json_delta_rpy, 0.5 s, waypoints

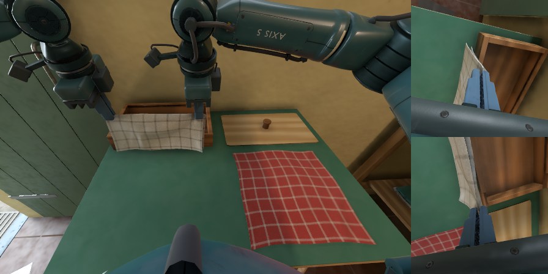R 457 -23 148, 22 -1 -97, 97 -4 22, 3. L 472 197 148, 22 -2 -98, 97 -4 22, 2. Base. Head -5 42. Camera 112 -8 381, 74 -7 -67, -9 -100 0

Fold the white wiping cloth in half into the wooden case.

{"right": {"position": {"x": 85.1, "y": 0.1, "z": -34.2}, "rotation": {"roll": -0.2, "pitch": -5.2, "yaw": 1.2}, "grip": 0.05}, "left": {"position": {"x": 80.7, "y": -0.3, "z": -33.1}, "rotation": {"roll": 0.1, "pitch": -6.0, "yaw": 1.5}, "grip": 0.00}, "base": {"forward": -0.1, "left": 0.0, "turn_left": 0.0}}
